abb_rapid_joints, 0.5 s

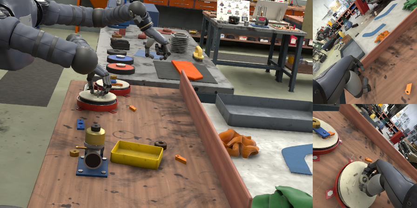R joints 75 -3 -95 111 39 -100 100, 381 129 63, 0 -3 -100, 99 17 0, 27, tips 14 27 124, 21 69 126, 4 70 125, -12 64 122, -28 66 109. L joints 80 49 -68 103 59 -82 50, 600 225 203, 0 0 -100, -100 0 0, 11, tips 17 -29 106, 18 -66 108, 6 -43 74, -10 -40 66, -21 -39 60. Torso joints 704. Camera 750 -1790 635, -6 95 -29, 99 10 11
T_ROB_R: MoveAbsJ [75.4,-2.7,-95.4,110.6,38.7,-100.4,100.1], vmax, fine, tool0;
T_ROB_R: g_MoveTo 27.5;
T_ROB_R: Set_thumb [14.0,27.2,124.1];
T_ROB_R: Set_index [21.5,69.0,125.5];
T_ROB_R: Set_middle [3.7,70.3,125.5];
T_ROB_R: Set_ring [-12.4,63.5,121.8];
T_ROB_R: Set_little [-27.9,65.5,109.2];
T_ROB_L: MoveAbsJ [80.3,49.4,-67.5,103.2,58.5,-82.4,50.0], vmax, fine, tool0;
T_ROB_L: g_MoveTo 11.1;
T_ROB_L: Set_thumb [17.3,-28.6,106.3];
T_ROB_L: Set_index [17.6,-66.0,108.0];
T_ROB_L: Set_middle [6.2,-43.4,73.9];
T_ROB_L: Set_ring [-9.6,-40.2,66.3];
T_ROB_L: Set_little [-21.0,-39.1,60.0];
Set_torso [703.9];

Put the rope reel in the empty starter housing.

T_ROB_R: MoveAbsJ [71.6,-2.3,-94.4,110.2,35.1,-101.4,97.9], vmax, fine, tool0;
T_ROB_R: g_MoveTo 12.8;
T_ROB_R: Set_thumb [17.2,49.0,117.1];
T_ROB_R: Set_index [20.5,55.1,121.7];
T_ROB_R: Set_middle [4.3,62.3,122.4];
T_ROB_R: Set_little [-27.8,65.4,109.2];
T_ROB_L: g_MoveTo 11.3;
T_ROB_L: Set_thumb [17.1,-28.4,106.3];
T_ROB_L: Set_index [17.0,-66.1,107.2];
T_ROB_L: Set_middle [6.1,-43.7,73.3];
T_ROB_L: Set_ring [-9.6,-40.2,66.4];
T_ROB_L: Set_little [-21.0,-38.7,59.5];
